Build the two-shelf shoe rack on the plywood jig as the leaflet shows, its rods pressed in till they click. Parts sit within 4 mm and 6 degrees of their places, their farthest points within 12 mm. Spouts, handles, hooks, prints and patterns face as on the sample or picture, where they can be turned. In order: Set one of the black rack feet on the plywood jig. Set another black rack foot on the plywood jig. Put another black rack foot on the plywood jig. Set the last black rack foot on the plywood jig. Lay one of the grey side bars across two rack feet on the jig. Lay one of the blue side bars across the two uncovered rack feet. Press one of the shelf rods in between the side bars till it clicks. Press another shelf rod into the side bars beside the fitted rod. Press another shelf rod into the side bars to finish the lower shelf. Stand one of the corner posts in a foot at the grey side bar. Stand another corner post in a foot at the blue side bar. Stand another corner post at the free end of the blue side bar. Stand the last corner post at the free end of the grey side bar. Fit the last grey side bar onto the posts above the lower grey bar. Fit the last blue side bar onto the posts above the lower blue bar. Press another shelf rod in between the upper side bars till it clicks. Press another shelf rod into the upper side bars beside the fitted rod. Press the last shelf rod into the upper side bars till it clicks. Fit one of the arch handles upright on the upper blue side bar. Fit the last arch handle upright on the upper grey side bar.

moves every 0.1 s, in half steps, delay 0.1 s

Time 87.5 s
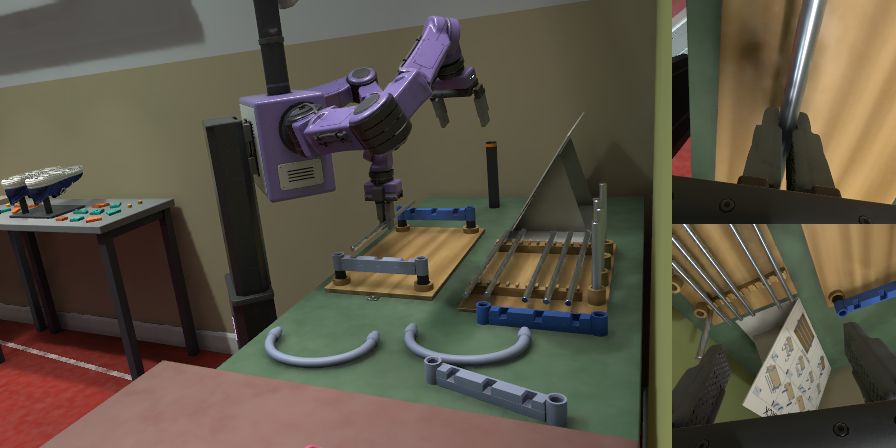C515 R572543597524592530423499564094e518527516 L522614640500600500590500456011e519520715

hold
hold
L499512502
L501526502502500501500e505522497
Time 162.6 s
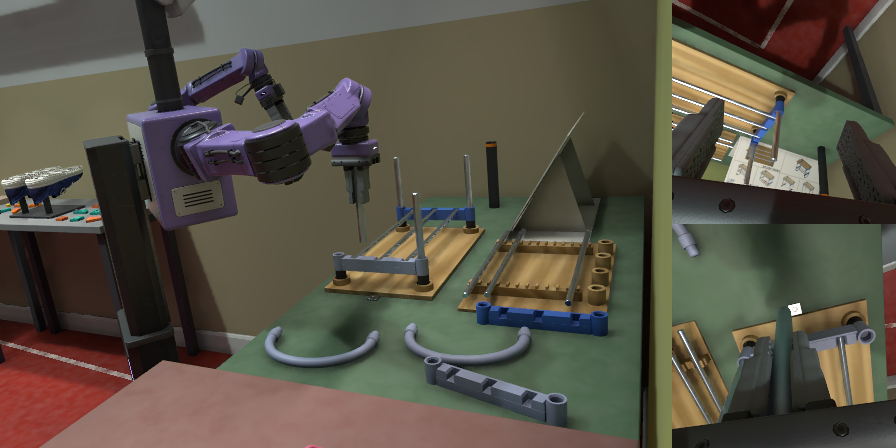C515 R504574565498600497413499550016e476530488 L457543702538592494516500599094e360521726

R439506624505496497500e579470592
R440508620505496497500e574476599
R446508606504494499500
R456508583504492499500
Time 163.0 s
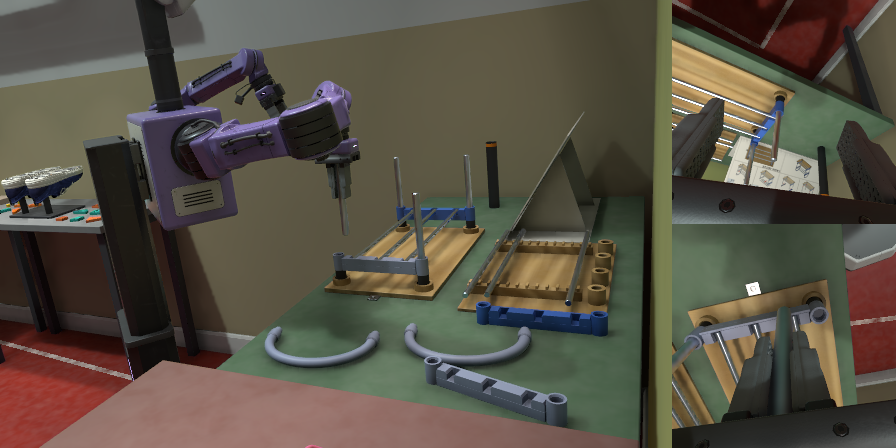C515 R493575588500600498412500547016e492523507 L457543702538592494516500599094e360521726

R471504552
R484502527
hold
hold
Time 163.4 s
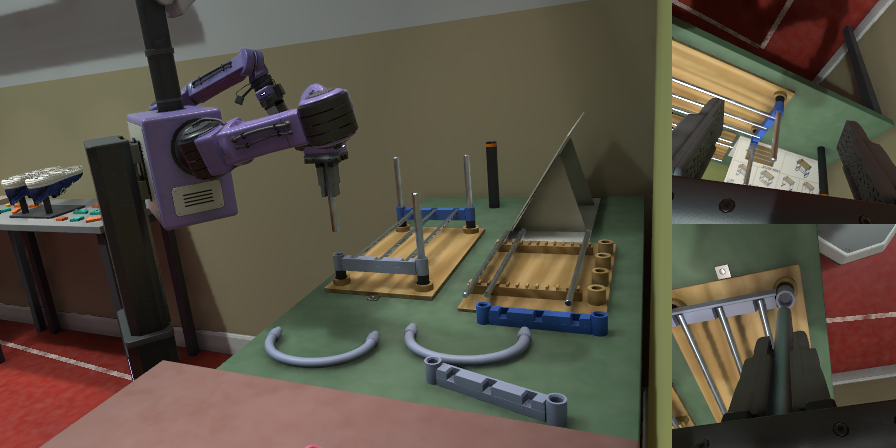C515 R488576596500600500411500545016e496522513 L457543702538592494516500599094e360521726

R500500500
hold
R500512500
R501532498
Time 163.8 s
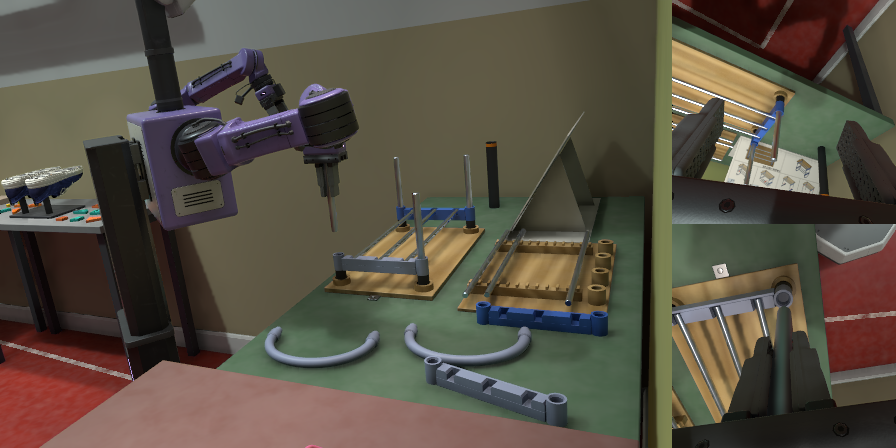C515 R488576596500600500411500545016e496522513 L457543702538592494516500599094e360521726

R501550498
R501562498
R501562498e504532501
R500554500e504530501
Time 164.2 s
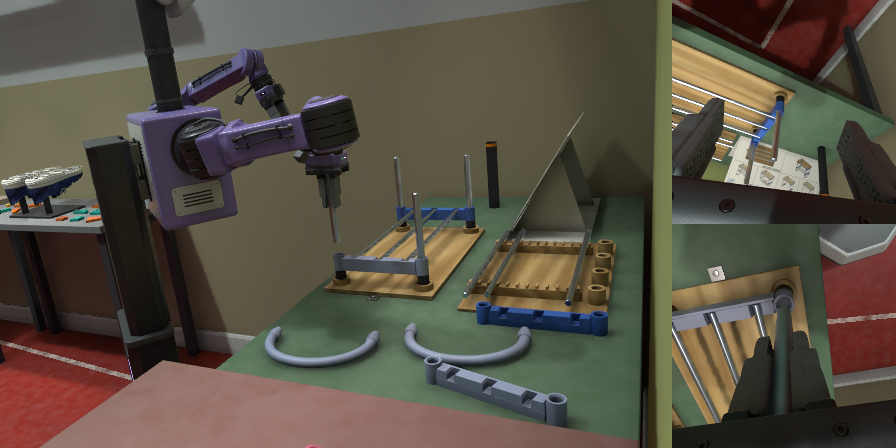C515 R488584596500600500411500545016e496525513 L457543702538592494516500599094e360521726

R500546500e503528503
R500538500
R500534500
R500532500
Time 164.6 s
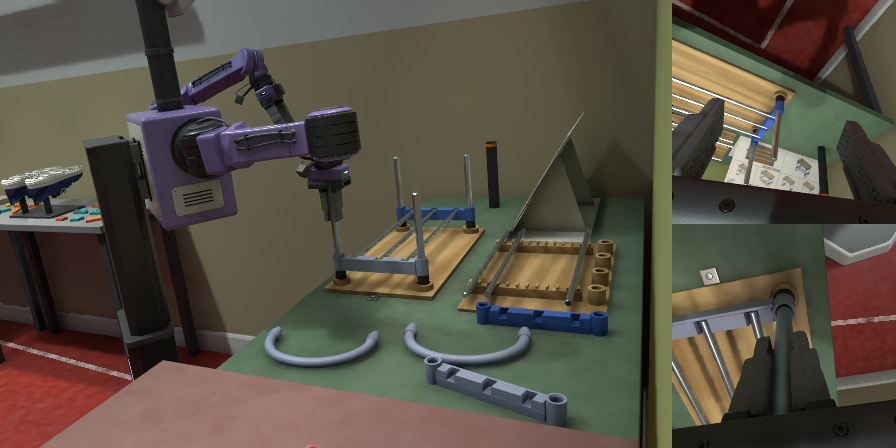C515 R488593596500600500411500545016e497530513 L457543702538592494516500599094e360520726

R501532498
R502534499
R502532499
R502530499
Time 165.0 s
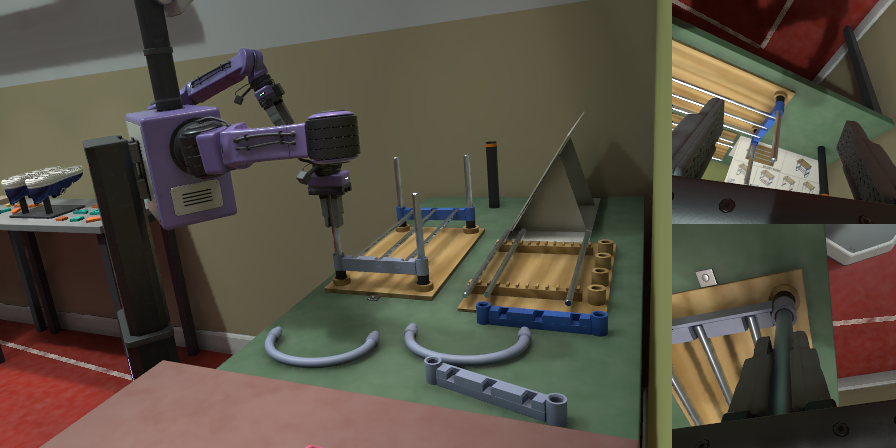C515 R488595596500600500411500545016e497531513 L457543702539592494516500599094e360520726

R504534499
hold
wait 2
R502518499
R502504499500500500500
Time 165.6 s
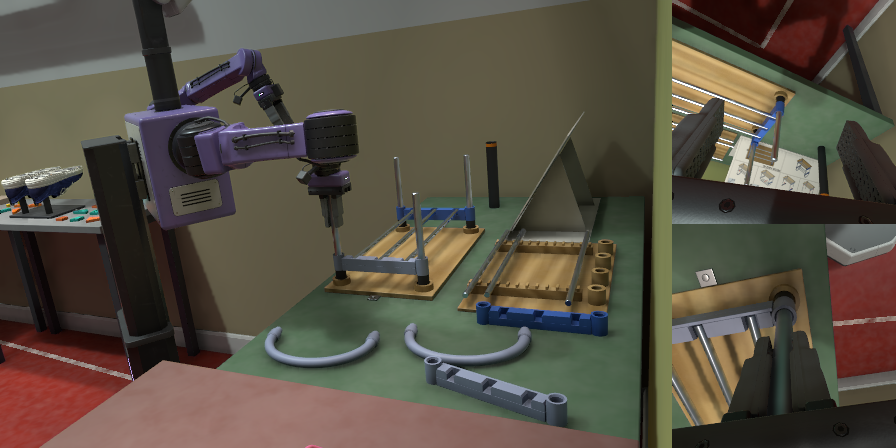C515 R488595596500600500411500545016e497531514 L456543702539592494516500599094e360521726

R500500500
R500500500500500500531
hold
hold
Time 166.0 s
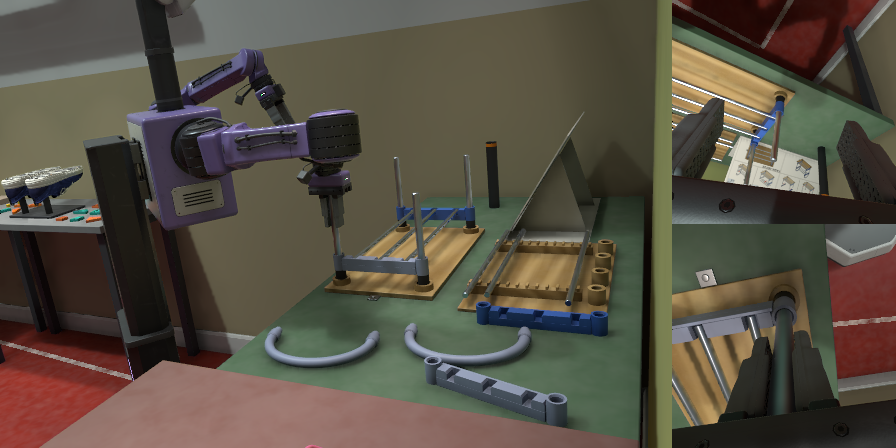C515 R489596596500600500411500545047e497530514 L458543702538592494516500599094e360521726

hold
R500494500
R502472501
R502442501500500500503e497480497
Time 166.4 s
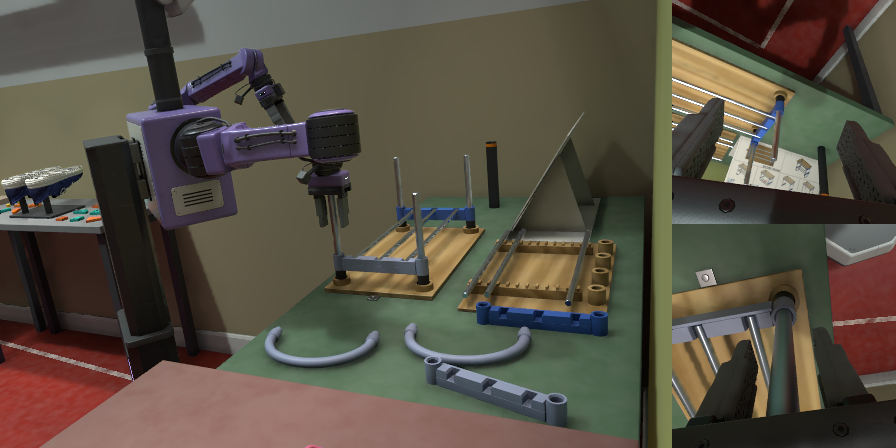C515 R488595596500600500411500545047e497530513 L457543702538592494516500599094e360520726

R501408498e493464496
R501384496500498500500e489452493
R503370488e484442491
R510368480498500499500e480444482
